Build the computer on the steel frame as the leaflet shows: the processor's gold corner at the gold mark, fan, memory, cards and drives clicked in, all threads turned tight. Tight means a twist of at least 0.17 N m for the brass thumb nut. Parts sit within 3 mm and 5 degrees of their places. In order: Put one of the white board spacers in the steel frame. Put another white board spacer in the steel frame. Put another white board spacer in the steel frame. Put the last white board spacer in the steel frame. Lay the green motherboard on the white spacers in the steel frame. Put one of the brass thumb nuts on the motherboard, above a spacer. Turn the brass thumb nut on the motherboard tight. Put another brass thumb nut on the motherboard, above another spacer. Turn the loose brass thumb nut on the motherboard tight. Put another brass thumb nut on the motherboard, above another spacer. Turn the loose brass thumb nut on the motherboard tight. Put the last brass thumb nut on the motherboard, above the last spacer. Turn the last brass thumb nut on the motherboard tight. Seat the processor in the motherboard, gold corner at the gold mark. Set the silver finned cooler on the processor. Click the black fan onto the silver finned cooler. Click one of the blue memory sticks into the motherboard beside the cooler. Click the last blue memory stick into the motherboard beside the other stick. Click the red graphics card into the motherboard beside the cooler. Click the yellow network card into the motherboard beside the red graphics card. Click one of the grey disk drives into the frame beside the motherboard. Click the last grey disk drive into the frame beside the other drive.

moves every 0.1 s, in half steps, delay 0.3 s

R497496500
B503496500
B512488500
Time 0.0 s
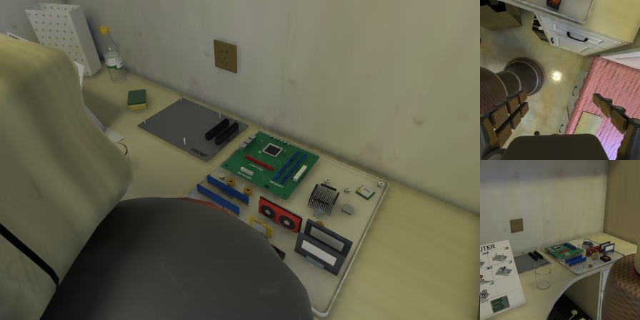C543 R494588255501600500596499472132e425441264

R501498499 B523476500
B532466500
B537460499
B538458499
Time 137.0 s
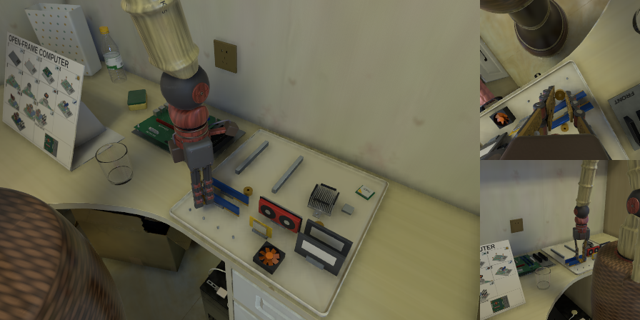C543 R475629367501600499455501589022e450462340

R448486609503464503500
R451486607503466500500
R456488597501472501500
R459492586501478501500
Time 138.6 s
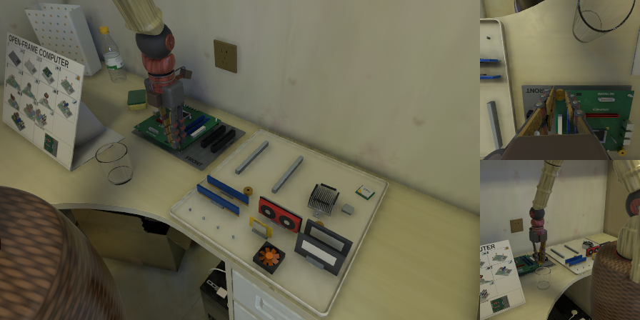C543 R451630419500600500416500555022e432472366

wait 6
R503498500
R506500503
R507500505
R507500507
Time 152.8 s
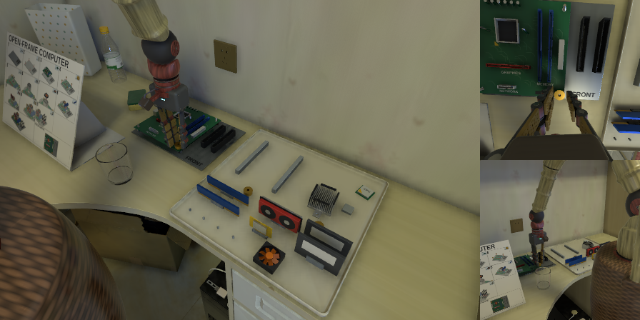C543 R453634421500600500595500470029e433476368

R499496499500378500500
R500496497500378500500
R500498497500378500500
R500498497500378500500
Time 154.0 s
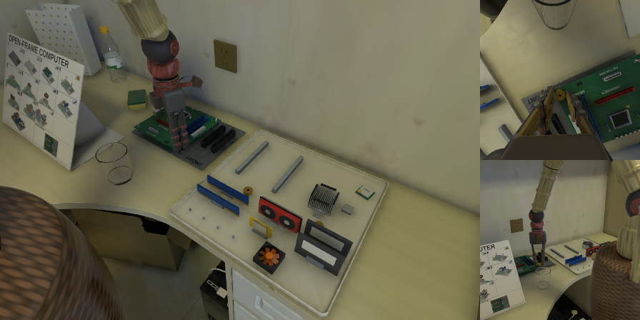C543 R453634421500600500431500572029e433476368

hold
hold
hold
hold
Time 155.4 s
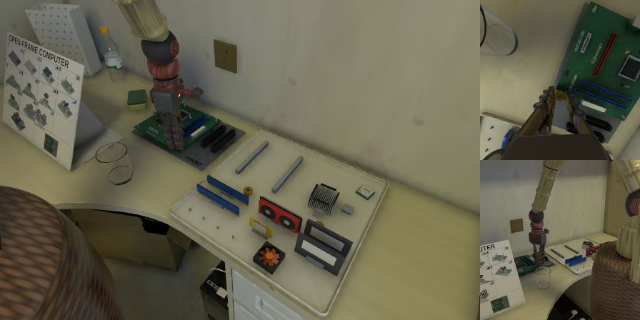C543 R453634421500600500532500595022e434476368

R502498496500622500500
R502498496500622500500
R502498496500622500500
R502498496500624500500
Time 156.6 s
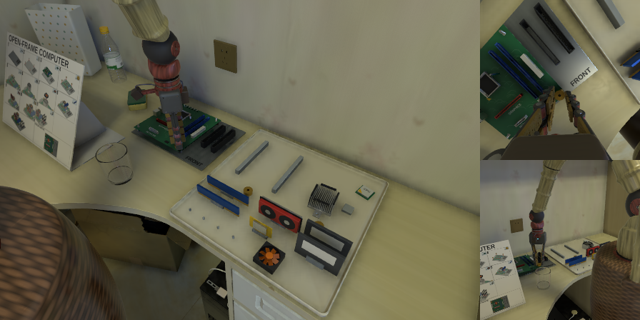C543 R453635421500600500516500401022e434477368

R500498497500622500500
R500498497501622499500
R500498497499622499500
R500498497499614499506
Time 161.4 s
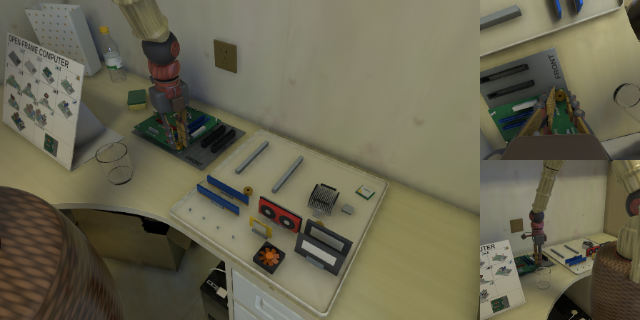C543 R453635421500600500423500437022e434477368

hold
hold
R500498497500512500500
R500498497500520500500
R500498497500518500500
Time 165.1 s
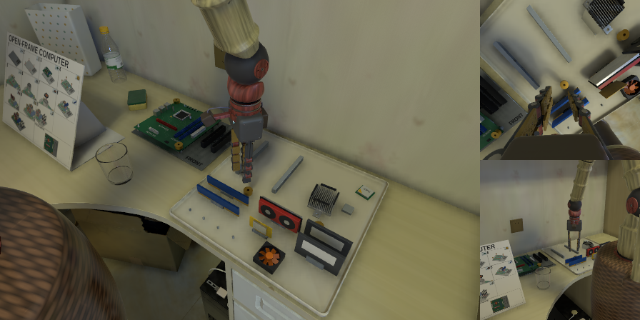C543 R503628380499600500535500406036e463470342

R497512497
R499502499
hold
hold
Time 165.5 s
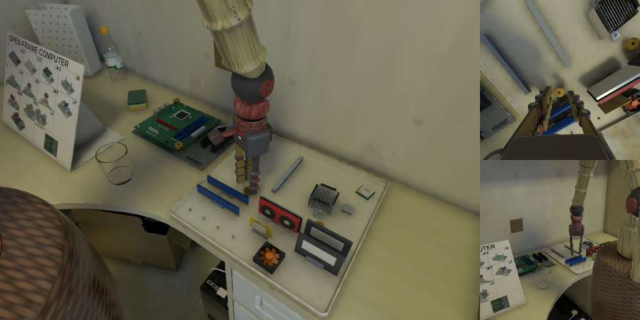C543 R505635379500600500540500408036e466475343

R497496500
hold
R496496501
R496496501
R496496501
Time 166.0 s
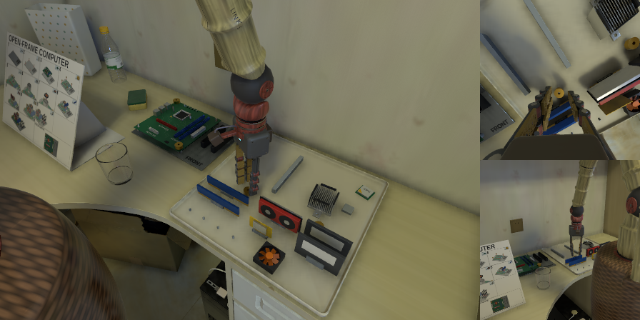C543 R505635379500600500539500408036e466475344

hold
hold
hold
hold
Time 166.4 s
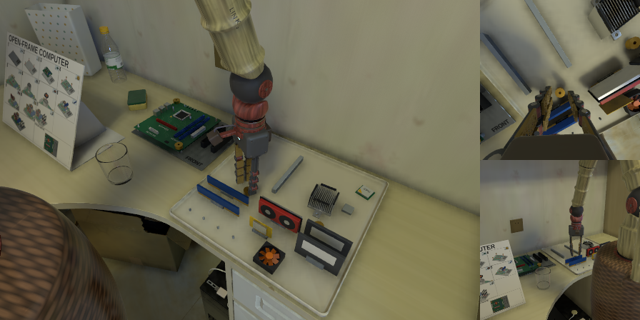C543 R504635379500600500539500408036e466475344

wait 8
R499508496
R499518496
R497520497
R500512500500500500483
R497504500
R496500498
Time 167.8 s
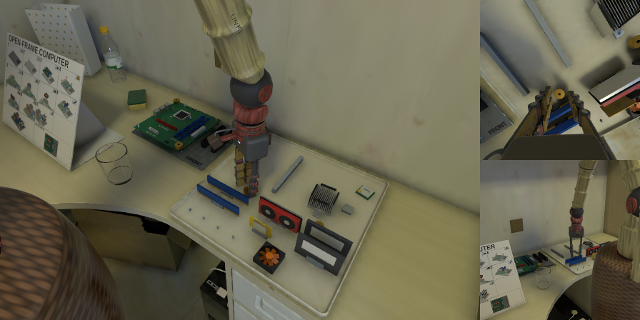C543 R505639379500600500539500408036e467478345

hold
R499498499
R499498499
hold
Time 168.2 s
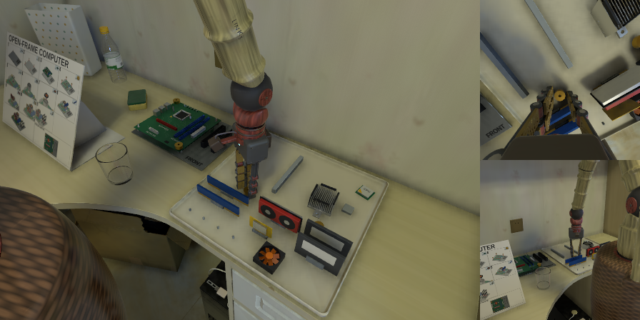C543 R504640379500600500539500408023e467478345

hold
hold
R497478500500496500500
R490458504500490500500
R468448521500470500500
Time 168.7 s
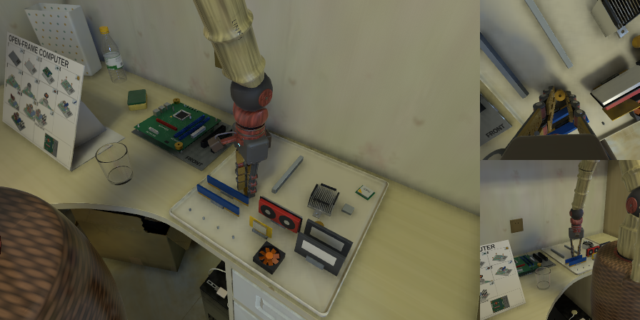C543 R504640379500600500539500408023e467479345

R443454538500448500500
R427470553500426500500
R419484560501414501500
R421490559501410501500
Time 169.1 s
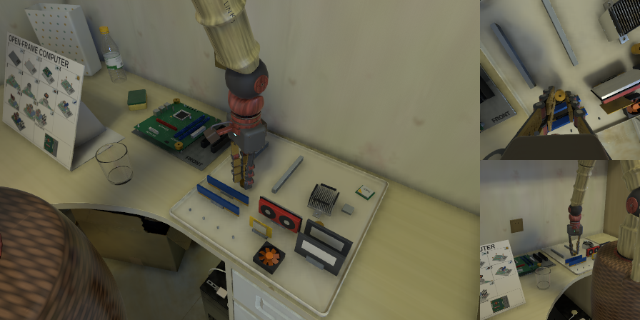C543 R499631383500600500558500418023e461472346

R427492553501408501500
R430492548501408501500
R433492545501408501500
R436490545501408501500
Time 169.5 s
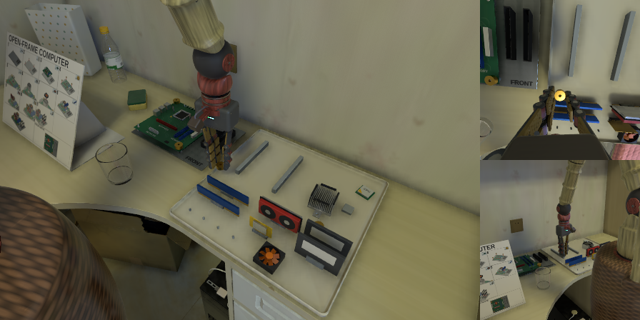C543 R482629396501600500595499469023e451470352

R437492544501408501500
R439492542501408501500
R439492542501408501500
R440492544501408501500
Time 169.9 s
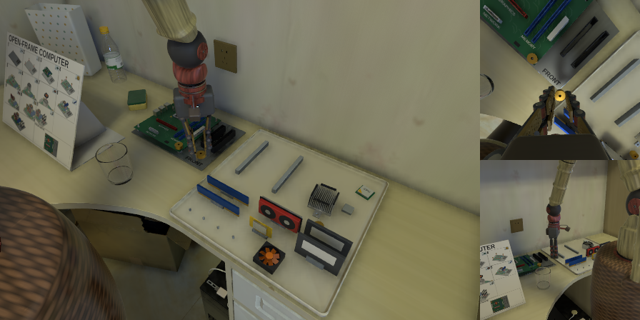C543 R469628406501600500594499535023e442469358

R441492543501408501500
R441492543501408501500
R441492543501410501500
R439492542500410503500
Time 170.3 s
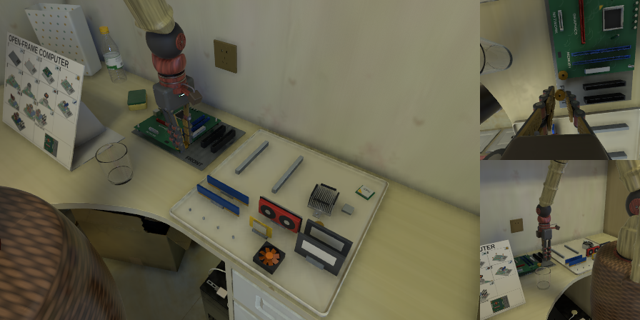C543 R456627415500600500552500586023e434470362

R438492545501408501500
R437492547501408501500
R434492546501408501500
R430490550501408501500
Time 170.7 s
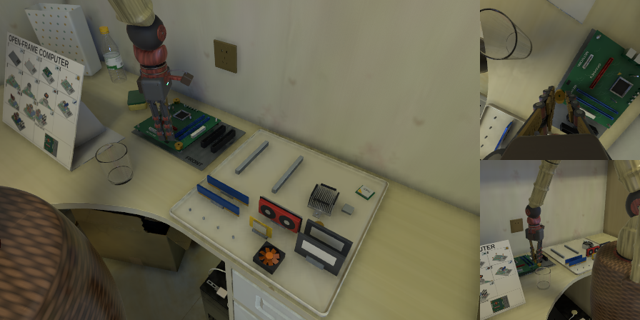C543 R445626423500600500497500600023e428471365

R427490553501410501500
R425490555501416501500
R430492550501426501500
R441506540501442501500
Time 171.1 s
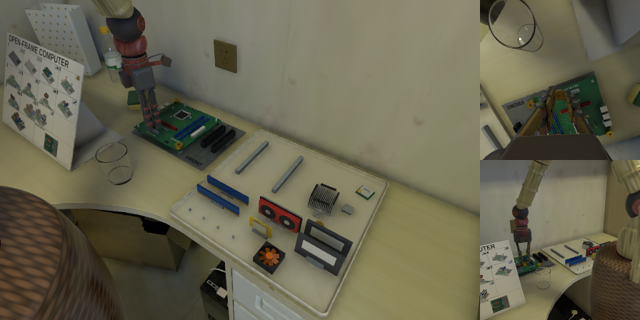C543 R430625434500600500435500576023e420472370

R459518529501458501500
R479528516501476501500
R493526504501490501500
R500514500
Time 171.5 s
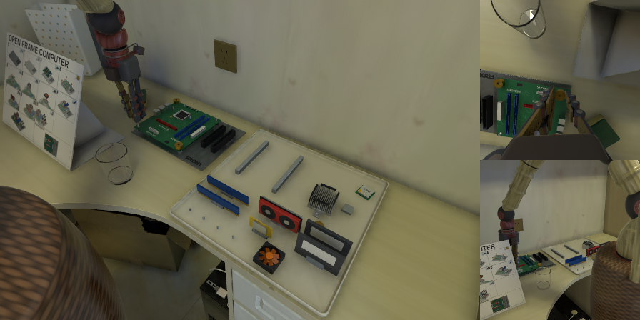C543 R415627445501600500406501534023e410478376

hold
hold
hold
hold
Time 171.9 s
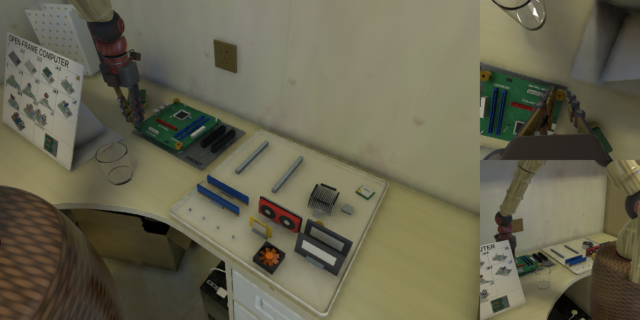C543 R414631446500600500404500529023e410481378

hold
R503496497
R504496496
hold
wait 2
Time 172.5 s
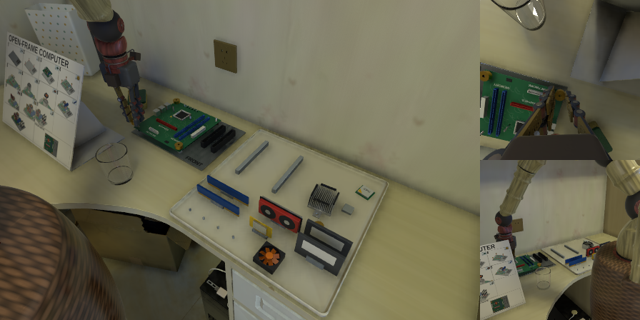C543 R414631446500600500404500530023e410481378

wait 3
R501498499
R503498503
R503500506
R504498507
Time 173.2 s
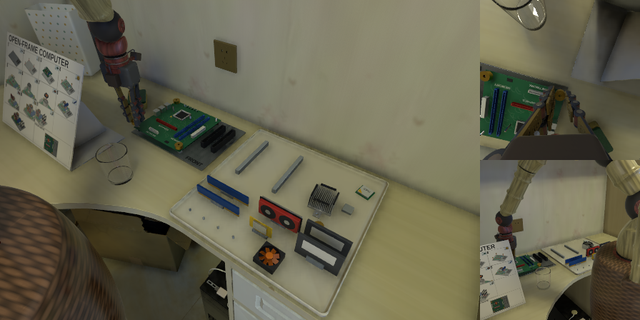C543 R414631446500600500405500530023e410481378

R503500506
R503498506
R501500501
R501498501
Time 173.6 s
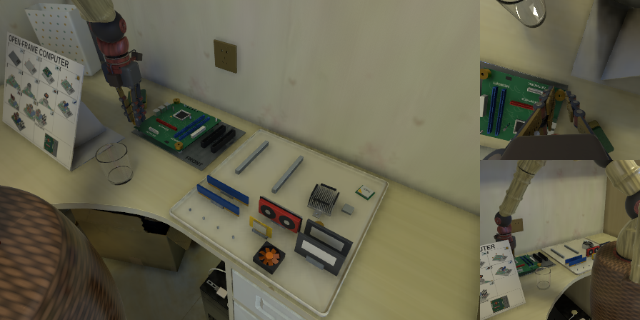C543 R415631448500600500405500530023e410482379

R501502499
R501504499
R502508496
R500508497
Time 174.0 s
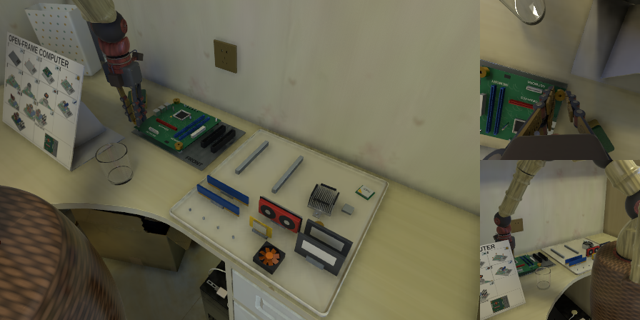C543 R415632449500600500405500530023e410483380

R500506497
R501502499
hold
hold
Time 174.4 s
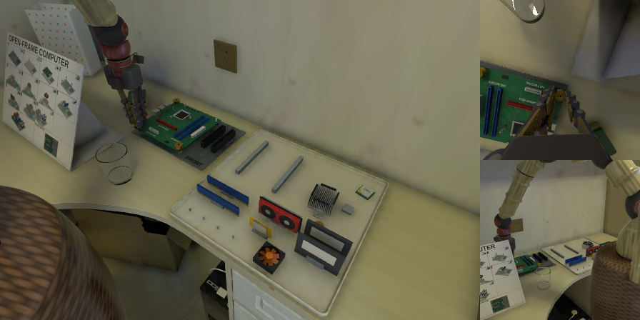C543 R415634448500600500405500530023e410485380

R501500499500546500500
R501500499500592500500
R501500499500614500500
R501500499500616500500
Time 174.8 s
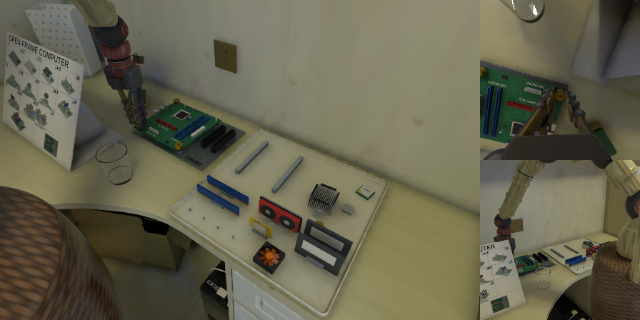C543 R415634448500600500408500540023e410485380

R503500497500616500500
R503500497499616499500
R503500497499616499500
R502500496499616499500
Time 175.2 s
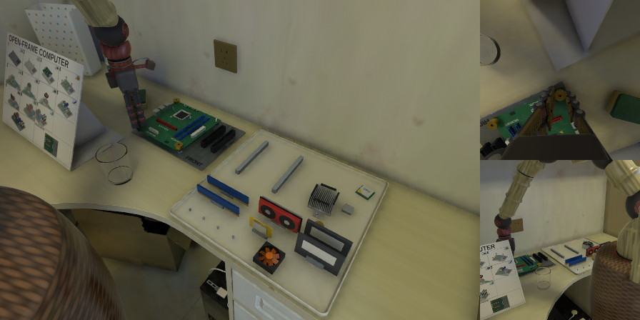C543 R415634448500600500467500594023e411485380

R502500496501618499500
R502500496501618499500
R502500496499616499500
R502500496499616499500
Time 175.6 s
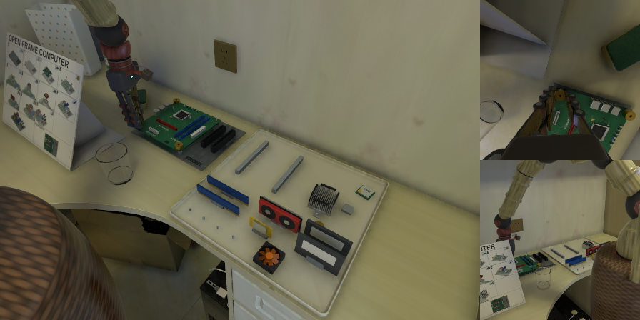C543 R415635448500600500547500588023e411485380

R502500496500616500500
R502500496500618500500
R502500496500618500500
R502500496500610500510
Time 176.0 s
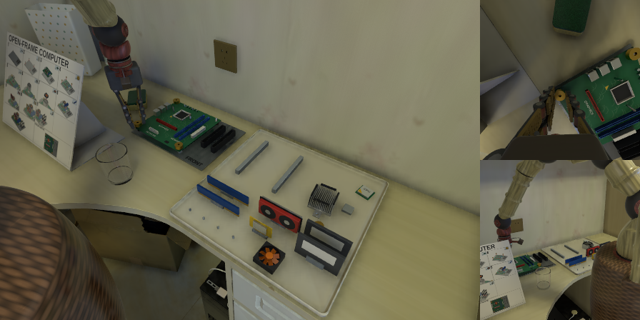C543 R415635448500600500597500524023e410485380

R502500496500570500506
R502500496499528499500
hold
hold
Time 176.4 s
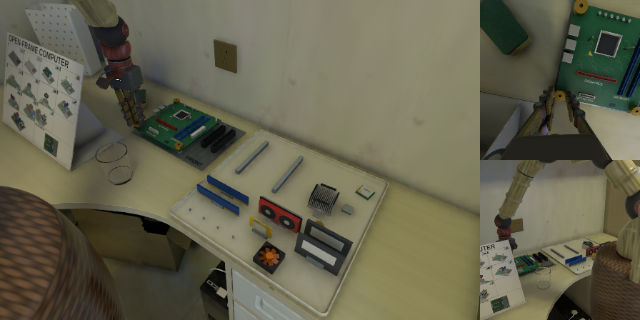C543 R415635448500600500589501455023e411485380

hold
R500494497501492501500
R500494497501450501500
R503494497501404501500
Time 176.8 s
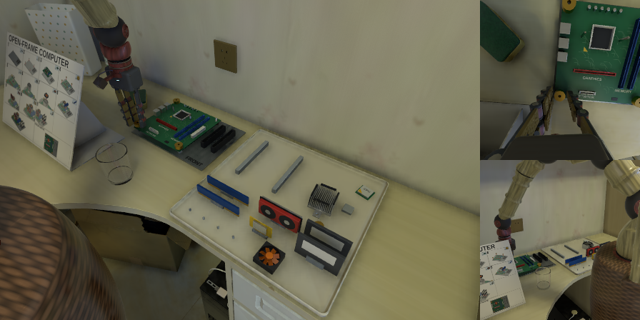C543 R415635448500600500588500453029e410485381

R503496497500380500500
R501496499500376500500
R500498497500376500500
R501496499501376501500
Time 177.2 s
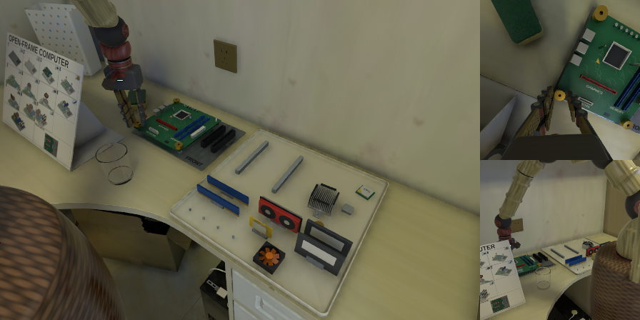C543 R415635448500600500600500508029e411485380

R501496499501376501500
R501496499501376501500
R500498497500376500500
R500496497500376500500
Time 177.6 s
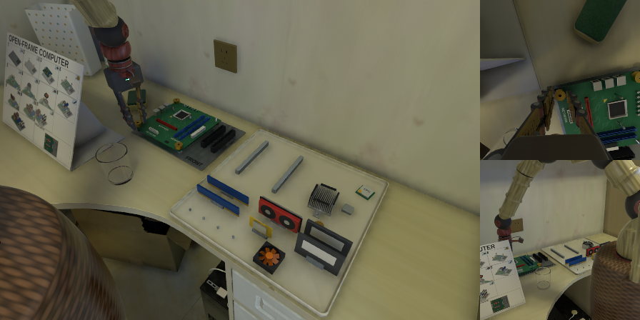C543 R415635448500600500556500583029e411485380

R501496499500376500500
R501496499501376501491
R500498497500376503500
R500498497500384500500
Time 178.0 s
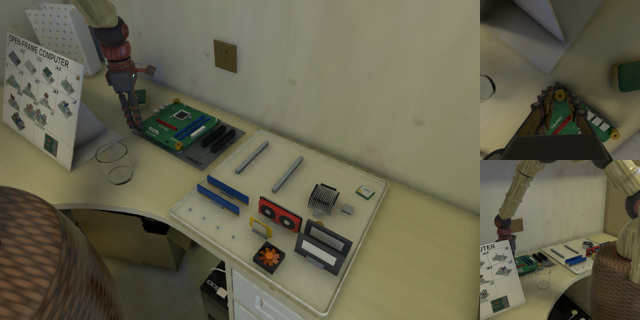C543 R415635448500600500481500598029e410485380

R500496497500426500500
R500496497500470500500
hold
hold
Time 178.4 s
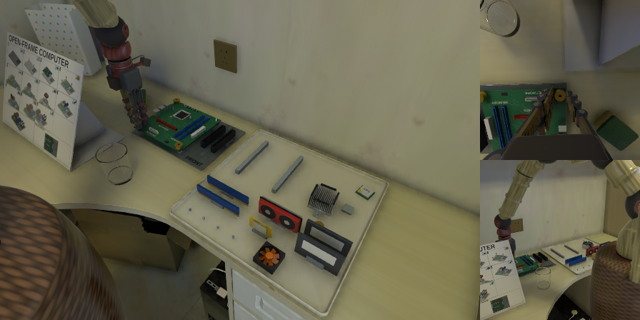C543 R415635449500600500414500552028e410485381

hold
hold
R501496499500544500500
R501496499500588500500
R501496499500608500500
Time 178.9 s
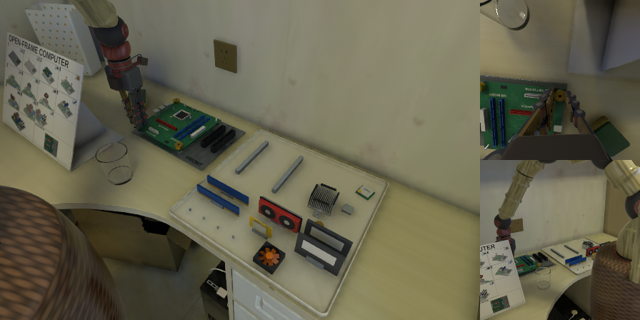C543 R415635448500600500411500547023e410485381

R501496499500608500500
R501496499501610499500
R501496499499610499500
R501496499499608499500
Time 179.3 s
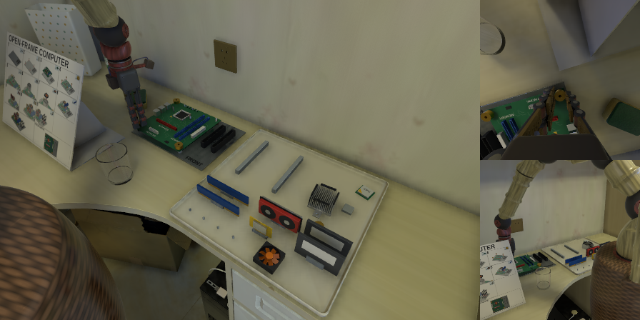C543 R415635448500600500453500588023e411485381

R503496497500608500500
R503496497500608500500
R503496497500610500500
R503496497499610499500
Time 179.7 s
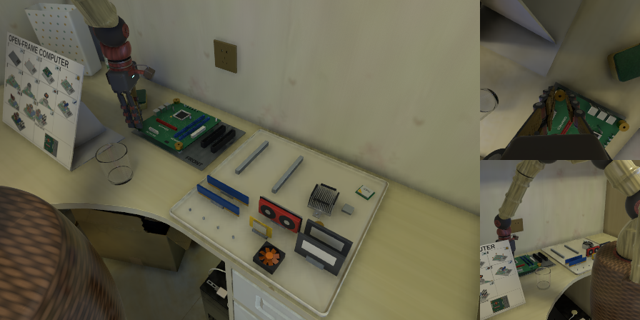C543 R415635448500600500520500598023e411485381

R503496497499610499500
R502496496500608497500
R502496496501608499500
R502496496500608500500
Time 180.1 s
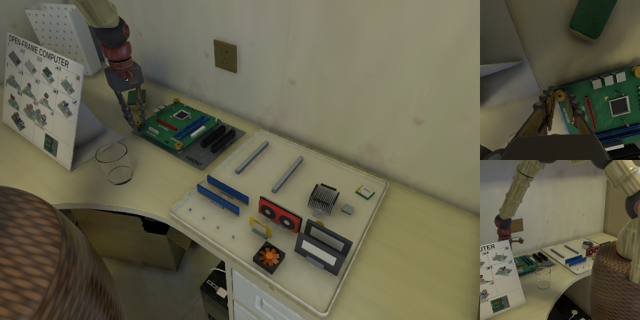C543 R415635449499600500584501555023e411485381

R502496496500602500510
R502496496500566500506
R502496496500526500500
hold
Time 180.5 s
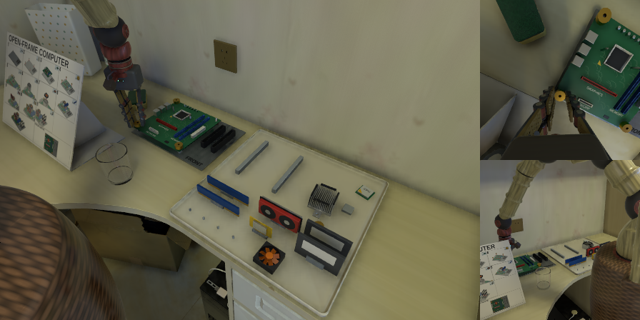C543 R415635449500600500596501471023e411485380

hold
hold
R501496499500490500500
R501496499500450500500
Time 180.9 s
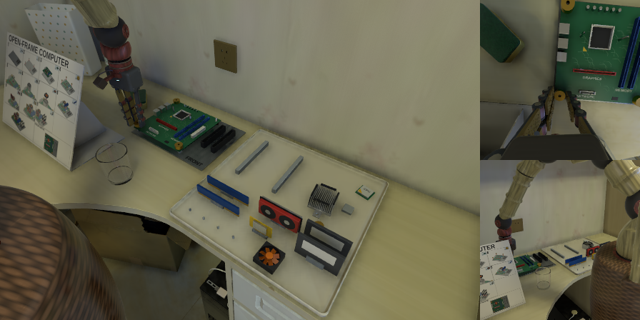C543 R415635448500600500588501452029e411485380

R501496499500406500500
R500496497500382500500
R500494497501376501500
R500496497501374501500
